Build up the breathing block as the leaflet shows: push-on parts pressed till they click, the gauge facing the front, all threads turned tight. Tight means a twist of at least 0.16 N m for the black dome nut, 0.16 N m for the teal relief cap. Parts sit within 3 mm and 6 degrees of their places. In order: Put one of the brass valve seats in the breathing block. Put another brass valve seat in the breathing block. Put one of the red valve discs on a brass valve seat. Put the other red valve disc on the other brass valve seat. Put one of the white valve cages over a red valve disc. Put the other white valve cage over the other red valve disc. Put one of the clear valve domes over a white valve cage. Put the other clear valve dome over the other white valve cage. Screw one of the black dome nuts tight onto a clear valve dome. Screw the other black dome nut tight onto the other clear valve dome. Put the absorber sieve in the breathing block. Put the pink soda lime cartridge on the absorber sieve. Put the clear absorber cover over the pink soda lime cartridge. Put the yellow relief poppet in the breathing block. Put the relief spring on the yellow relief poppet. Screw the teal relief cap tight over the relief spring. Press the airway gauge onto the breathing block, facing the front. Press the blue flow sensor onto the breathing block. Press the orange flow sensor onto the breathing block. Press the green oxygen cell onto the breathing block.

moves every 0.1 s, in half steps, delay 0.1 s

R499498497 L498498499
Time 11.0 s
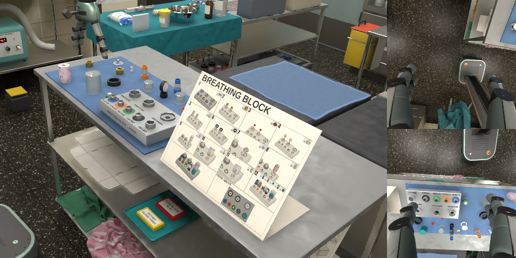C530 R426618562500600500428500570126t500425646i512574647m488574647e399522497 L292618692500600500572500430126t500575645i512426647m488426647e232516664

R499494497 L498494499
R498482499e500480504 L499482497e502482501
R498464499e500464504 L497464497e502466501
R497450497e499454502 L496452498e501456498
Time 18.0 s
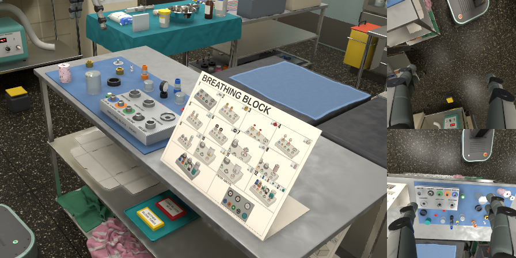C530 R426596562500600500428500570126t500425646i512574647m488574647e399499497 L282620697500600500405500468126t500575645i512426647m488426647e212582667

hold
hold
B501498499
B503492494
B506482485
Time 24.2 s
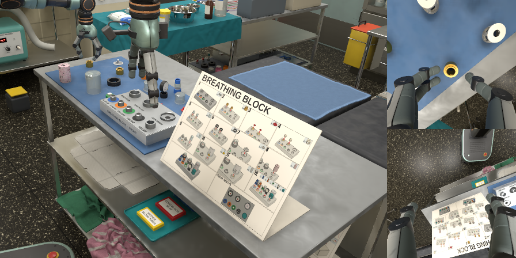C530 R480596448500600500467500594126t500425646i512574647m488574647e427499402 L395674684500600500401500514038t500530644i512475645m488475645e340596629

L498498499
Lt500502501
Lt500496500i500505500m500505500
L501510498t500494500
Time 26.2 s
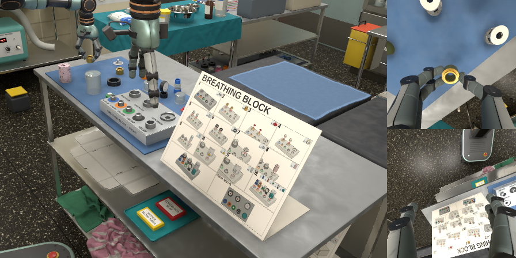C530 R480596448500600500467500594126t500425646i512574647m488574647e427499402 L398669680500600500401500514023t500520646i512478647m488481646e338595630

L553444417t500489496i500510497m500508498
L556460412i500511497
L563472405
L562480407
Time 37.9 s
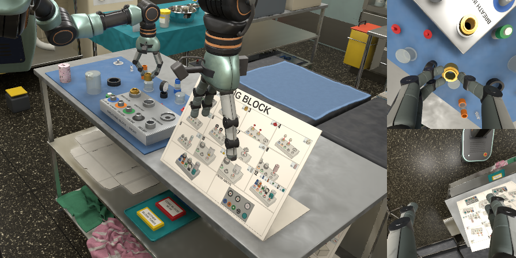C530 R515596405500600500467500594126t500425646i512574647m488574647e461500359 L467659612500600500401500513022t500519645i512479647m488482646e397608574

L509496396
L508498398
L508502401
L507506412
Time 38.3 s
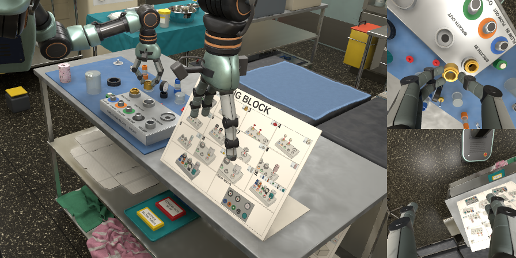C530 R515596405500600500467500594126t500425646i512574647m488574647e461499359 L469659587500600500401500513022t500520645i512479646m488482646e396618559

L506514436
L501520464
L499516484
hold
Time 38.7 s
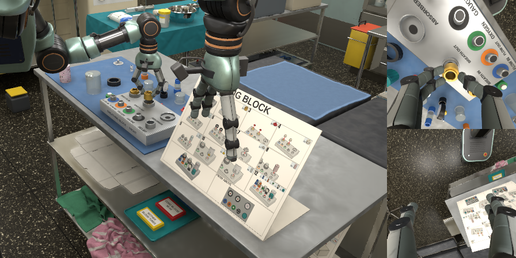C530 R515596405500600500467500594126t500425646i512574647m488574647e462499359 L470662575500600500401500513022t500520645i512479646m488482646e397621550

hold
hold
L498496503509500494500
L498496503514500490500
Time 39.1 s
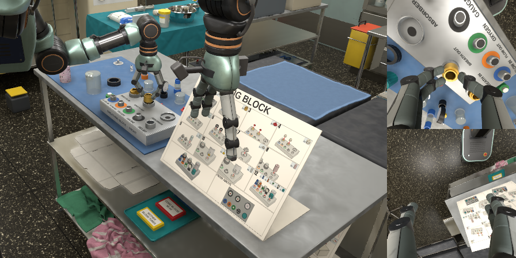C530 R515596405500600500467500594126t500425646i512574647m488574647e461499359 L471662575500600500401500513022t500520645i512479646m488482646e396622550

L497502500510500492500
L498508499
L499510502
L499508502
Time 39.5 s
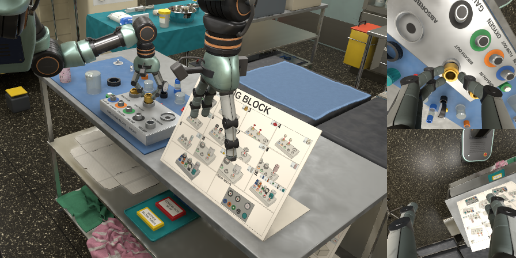C530 R515596405500600500467500594126t500425646i512574647m488574647e461499359 L471664576504600507401503514022t500520645i512479646m488482646e394623548

L499506502
hold
L497500500
hold
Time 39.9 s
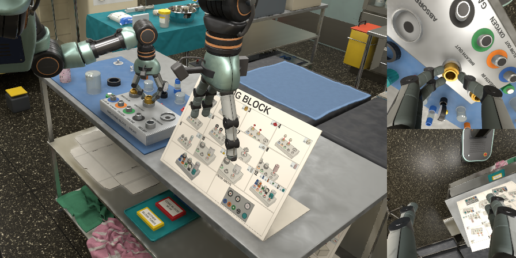C530 R515596405500600500467500594126t500425646i512574647m488574647e462499359 L471665576504600507401503513022t500520645i512479646m488482646e394623547

hold
hold
Lt500495498i500505498m500503499
Lt500501500i500501500m500501500
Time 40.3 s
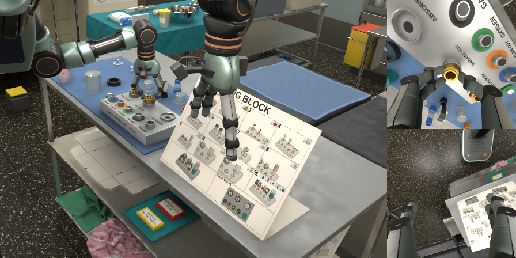C530 R515596405500600500467500594126t500425646i512574647m488574647e462499359 L471665576504600507401503514023t500520645i512479646m488482646e394623547

Lt500502500i500499500m500498500
Lt500502500i500497500m500497500
Lt500504500i500496500m500495500
Lt500506500i500495500m500493500
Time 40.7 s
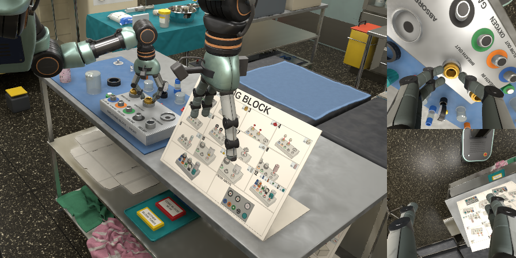C530 R515596405500600500467500594126t500425646i512574647m488574647e462499359 L471665576504600507401503513028t500523646i512476646m488479646e394623547

Lm500494501
Lt500503500
hold
Lt500501500m500499500
L505488503496498502500m500499500
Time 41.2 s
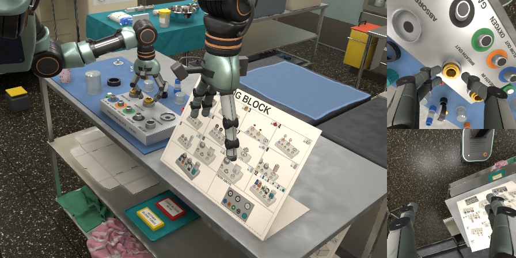C530 R515596405500600500467500594126t500425646i512574647m488574647e462499359 L471665576504600507401503513037t500528646i512473647m488474647e394623547

L520468509488494506500
L546464522488484506500
L575482533493476503500
L595502539497468500500
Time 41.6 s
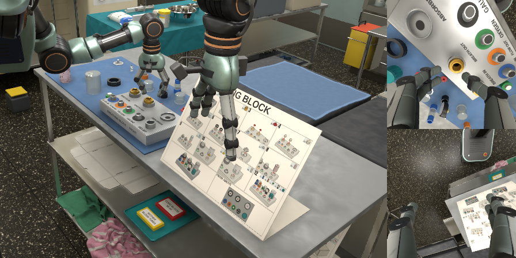C530 R515596405500600500467500594126t500425646i512574647m488574647e462499359 L478660579501600501400501505038t500528646i512473647m488473647e407618552

L598516541500466500500
L587530536501468498500
L569546531501470498500
L546556522501476498500
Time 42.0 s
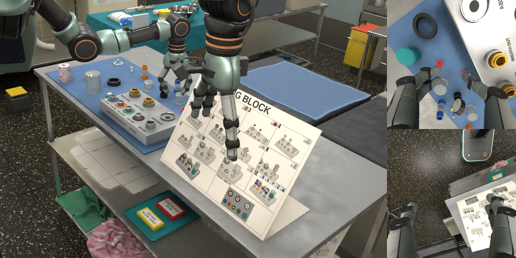C530 R515596405500600500467500594126t500425646i512574647m488574647e461500359 L498665587500600500402500482038t500528646i512473647m488473647e427607554

L525554513501484498500
L508544506501490498500
L500522500
hold
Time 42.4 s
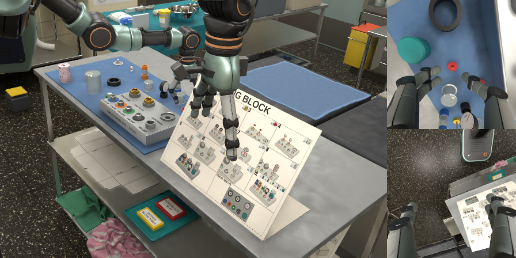C530 R515596405500600500467500594126t500425646i512574647m488574647e461500359 L503676590500600500404500471038t500528646i512473647m488473647e433602555

L497498500501500498500
hold
L496502499t500495500i500505500m500505500
L494512498
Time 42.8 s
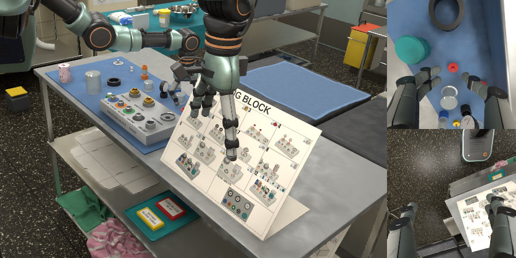C530 R515596405500600500467500594126t500425646i512574647m488574647e461500359 L503676590500600500404500471038t500528646i512473647m488473647e432602554

L494520498t500495500i500505500m500505500
L496518499t500495500i500505500m500505500
L497512500t500495500i500505500m500505500
Lt500495500i500505500m500505500
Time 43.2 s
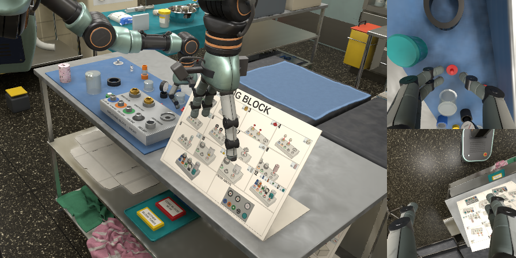C530 R515596405500600500467500594126t500425646i512574647m488574647e461500359 L502680589500600500404500471025t500522646i512479647m488479647e433602554

Lt500495500i500505500m500505500
Lt500495500i500505500m500505500
Lt500495500i500505500m500505500
Lt500495500i500505500m500505500
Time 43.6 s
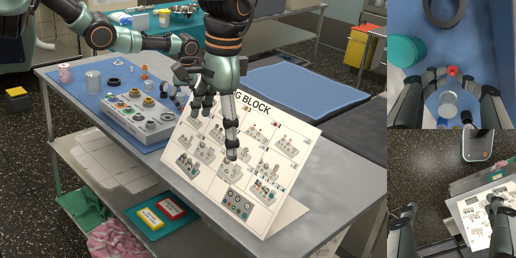C530 R515596405500600500467500594126t500425646i512574647m488574647e461500359 L502680589500600500404500471013t500516646i512485647m488485647e433601554

Lt500495500i500505500m500505500
Lt500495500i500505500m500505500
Lt500495500i500501500m500505500
Lt500500499m500506500
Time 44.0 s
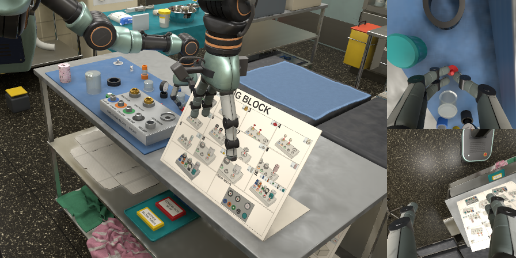C530 R515596405500600500467500594126t500425646i512574647m488574647e461500359 L503680589500600500404500471004t500511646i512488647m488491647e433601554

Lt500497498i500504498m500501499
Lt500494497i500507497m500502498
Lt500492497i500508497m500502498
hold
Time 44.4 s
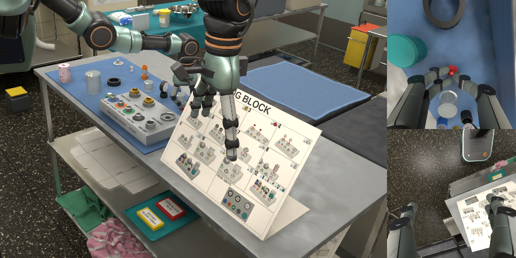C530 R515596405500600500467500594126t500425646i512574647m488574647e461500359 L503680589500600500404500471002t500510645i512488647m488494646e433601554

Lt500493497
hold
hold
L496474499
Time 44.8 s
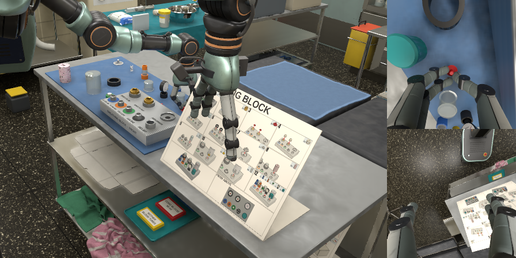C530 R515596405500600500467500594126t500425646i512574647m488574647e461500359 L502680589500600500404500471001t500510645i512487647m488496645e433601554

L492446497
L480426493
L463418486
L443426477
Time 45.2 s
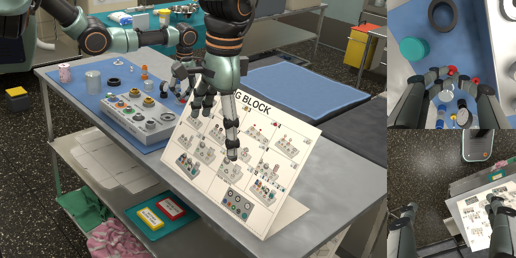C530 R515596405500600500467500594126t500425646i512574647m488574647e461500359 L499666588501600500404501471001t500510645i512487647m488496645e426608554

L426440473
L415460468499500502500
L412476465
L414490467
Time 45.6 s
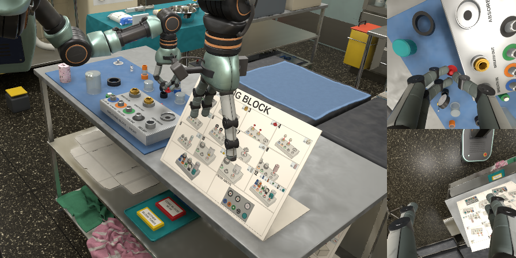C530 R515596405500600500467500594126t500425646i512574647m488574647e461500359 L482657581501600501404501471001t500510645i512487647m488496645e410617553

L423500471
L446514479
L471524489
L488518496
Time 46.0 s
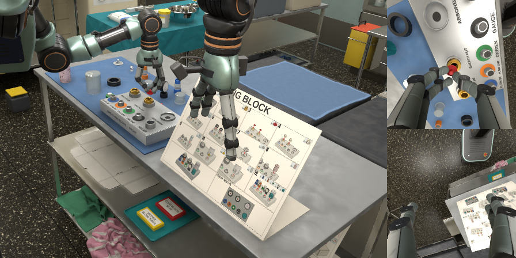C530 R514596405500600500467500594126t500425646i512574647m488574647e462499359 L471659577500600500404501471001t500510645i512487647m488496645e398621552

hold
hold
hold
L497502500
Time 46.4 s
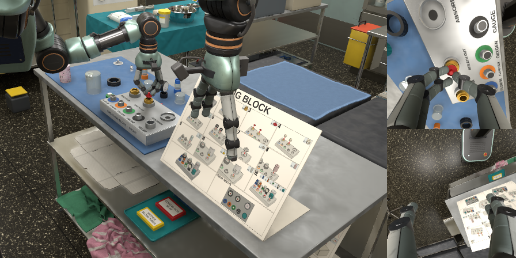C530 R515596405500600500467500594126t500425646i512574647m488574647e462499359 L471660576500600500404500471001t500510645i512487647m488496645e397621552

L496506502500500497500
L496510502
L499508502501500498500
L500506500
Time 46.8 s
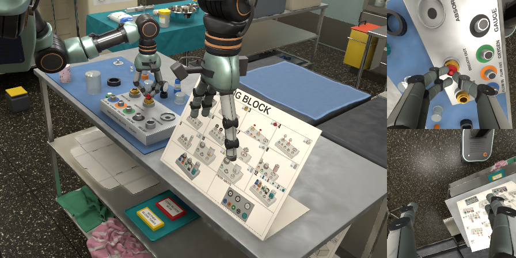C530 R515596405500600500467500594126t500425646i512574647m488574647e462499359 L470662577501600500404501471001t500510645i512487647m488496645e396621552

L498504499
hold
hold
hold
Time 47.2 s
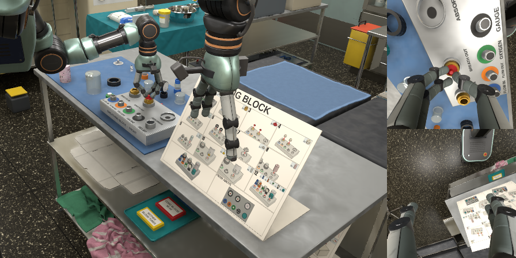C530 R515596405500600500467500594126t500425646i512574647m488574647e462499359 L471663577501600500404501471001t500510645i512487647m488496645e396621551

hold
hold
L499500502
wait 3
Lt500495498i500507498m500499500
Lt500502499i500501498m500493501
Lt500509500i500495499m500486502
Lt500511500i500492499m500485501
L497500500t500510501m500490501
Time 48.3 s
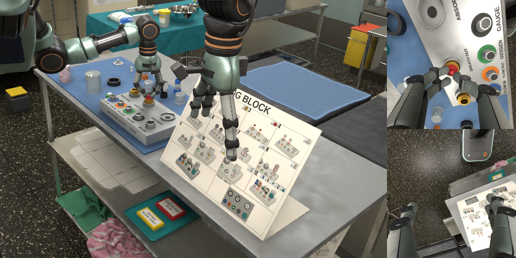C530 R515596405500600500467500594126t500425646i512574647m488574647e462499359 L471663577501600500404501471011t500514645i512486646m488487646e396621551

Lt500505500
Lt500502500
Lm500499500
L499486502500502500500
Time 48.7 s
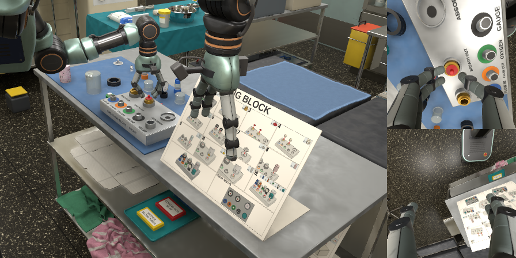C530 R515596405500600500467500594126t500425646i512574647m488574647e461499359 L471663577501600500404501471025t500522645i512479646m488480647e396621551

L501462506499508502500
L516460523500520503500
L533482550500538503500
L544510567499552502500
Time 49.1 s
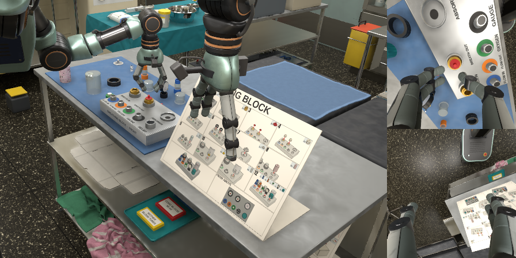C530 R515596405500600500467500594126t500425646i512574647m488574647e462499359 L474658582500600500401500486025t500522645i512479646m488480647e402618555

L542536569500560500500
L533556554501560498500
L520570534501554498500
L509566516501542498500
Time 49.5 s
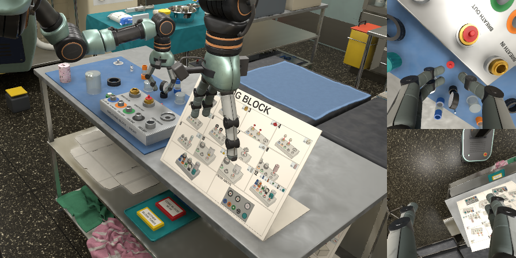C530 R515596405500600500467500594126t500425646i512574647m488574647e461500359 L482669594499600500404499527025t500522645i512479646m488480647e410613559

L502550504501526498500
L499530502501512498500
L497512500
L497502500500502500500
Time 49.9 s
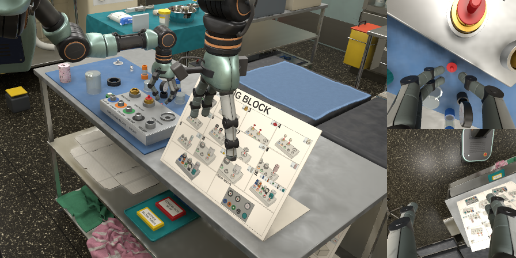C530 R515596405500600500467500594126t500425646i512574647m488574647e461500359 L482676594500600500408500539025t500522645i512479646m488480647e412613558

hold
L498498499
L498502499t500495500i500504500m500505500
L498512496
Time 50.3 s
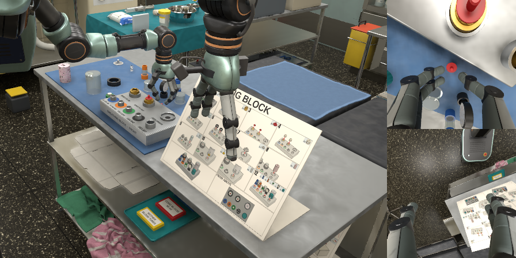C530 R515596405500600500467500594126t500425646i512574647m488574647e461500359 L482677594500600500408500539023t500521645i512480646m488481647e412613558

L498516496i500504500m500505500
L498514499t500495500i500504500m500505500
L497508500t500495500i500504500m500505500
Li500504500m500505500
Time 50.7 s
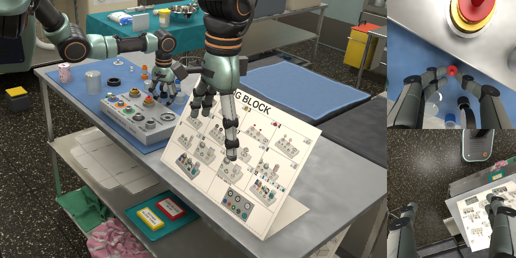C530 R515596405500600500467500594126t500425646i512574647m488574647e461500359 L482680594500600500408500539011t500514645i512485646m488487647e412614557

L498500499t500495500i500504500m500505500
Lt500495500i500504500m500505500
Li500504500m500505500
Lt500499500i500501500m500501500
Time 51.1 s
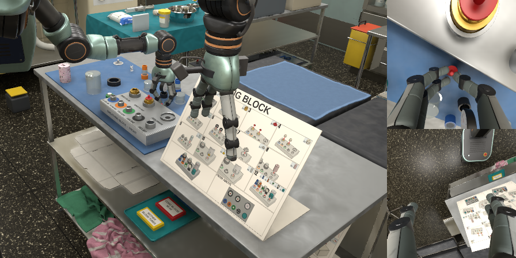C530 R515596405500600500467500594126t500425646i512574647m488574647e461500359 L482680594500600500408500539003t500510646i512487647m488492647e412614557

Lt500497498i500503498m500502498
Lt500494497i500505498m500503498
hold
Li500506498
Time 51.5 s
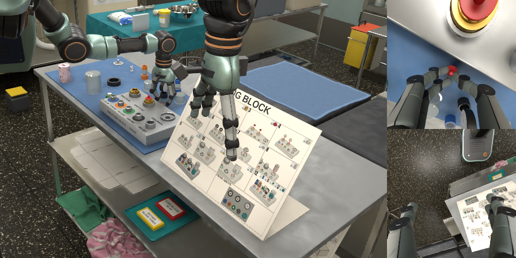C530 R515596405500600500467500594126t500425646i512574647m488574647e461500359 L483680594500600500408500539002t500510645i512486647m488495645e412614557

Lt500496498i500505498
L497484500t500498499i500504499m500498501
L494458501501498498500
L486430500
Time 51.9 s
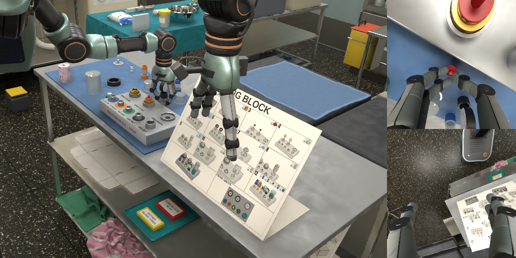C530 R515596405500600500467500594126t500425646i512574647m488574647e461500359 L483678594500600500408500539002t500509645i512486647m488495645e412614557

L471414499
L450414502
L427432500
L412454500t500497499i500505498m500501500
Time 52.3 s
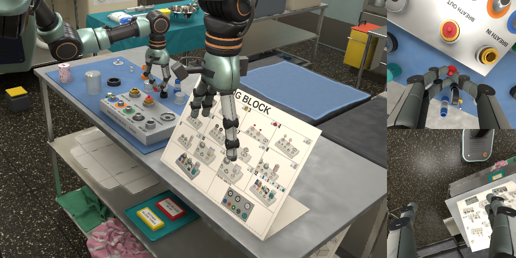C530 R515596405500600500467500594126t500425646i512574647m488574647e461500359 L473660594501600501408500539002t500509645i512486647m488494646e400615563

L408476499t500496498m500501499
L424498501t500495498i500506497m500502499
L454518500
L480522501i500506498
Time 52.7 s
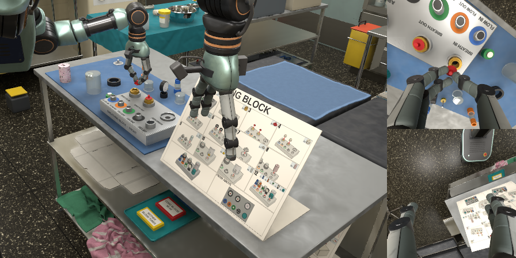C530 R514596405500600500467500594126t500425646i512574647m488574647e462499359 L458658594501600501408500539001t500509645i512486647m488495645e383613570

L493512500t500498499i500504498m500499500
Lm500498501
L498500499
Li500504499
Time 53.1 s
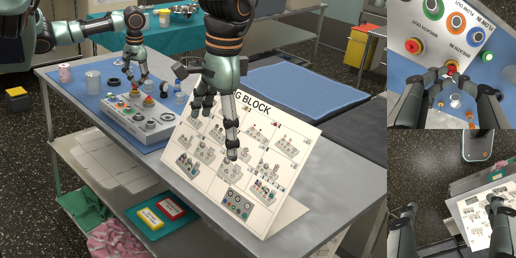C530 R515596405500600500467500594126t500425646i512574647m488574647e462499359 L457660594500600500408500539002t500509645i512486647m488494646e382613569

L497500500497500498500
L494504501495500494500
L494508501493500493500
L497510500
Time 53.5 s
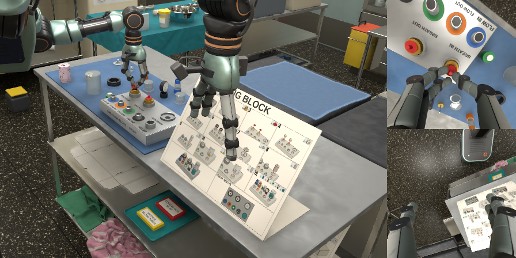C530 R515596405500600500467500594126t500425646i512574647m488574647e462499359 L457661594503600497408504539002t500509645i512486647m488494646e379611571

L498508499
L498506499
hold
hold
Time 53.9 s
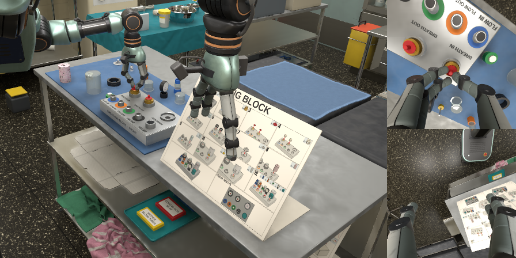C530 R515596405500600500467500594126t500425646i512574647m488574647e462499359 L457663594504600497408505539002t500509645i512486647m488494646e379612571

hold
Lt500499500
Lt500505500i500498499m500493500
Lt500516501i500489500m500482501
Lt500523501i500482500m500475501
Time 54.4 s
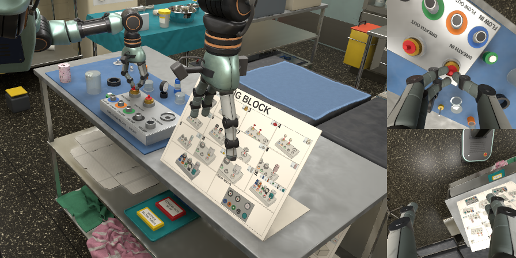C530 R515596405500600500467500594126t500425646i512574647m488574647e462499359 L457663594504600497408505539011t500515645i512484647m488488646e379612571

Lt500519500i500483500
Lm500488500
hold
Lt500502500
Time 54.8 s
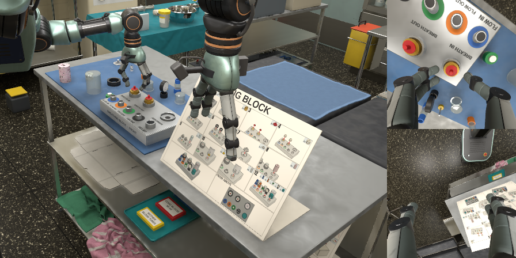C530 R515596405500600500467500594126t500425646i512574647m488574647e462499359 L457663594504600497408505539048t500533645i512468647m488468647e379612571

L498494499m500499500
L498476499504500505500
L498460499507500507500
L500468500
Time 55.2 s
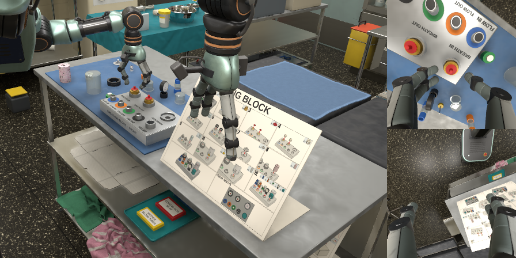C530 R515596405500600500467500594126t500425646i512574647m488574647e462499359 L457659594501600499408501539049t500534645i512467647m488468647e381612571

L498486499
hold
hold
hold
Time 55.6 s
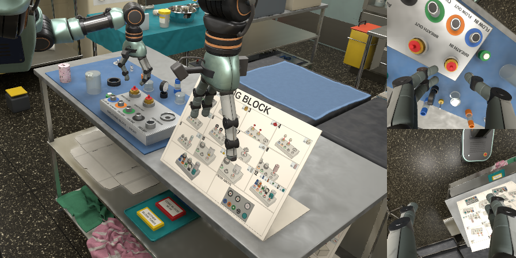C530 R515596405500600500467500594126t500425646i512574647m488574647e462499359 L457657594501600500408501539049t500534645i512467647m488468647e381611571

B497505500
B491513500
B483524500
L489500505500500500500 B477533500
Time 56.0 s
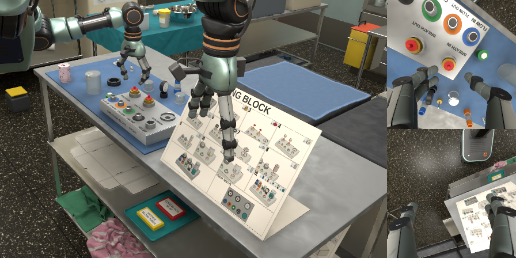C530 R511597407499600500467499594126t500425646i512574647m488574647e456500362 L453657597500600500408500539049t500534645i512467647m488468647e376611575

B471541500
L490500508 B467547500
B464552500
B463554499
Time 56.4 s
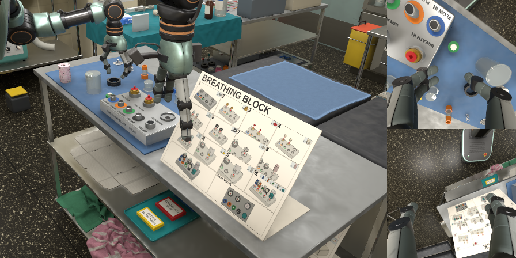C530 R490596423500600500467500594126t500425646i512574647m488574647e437500376 L432657612500600500408500539049t500534645i512467647m488468647e357611589

B462554499
L501498498 B463553500
B464552500
B467547500
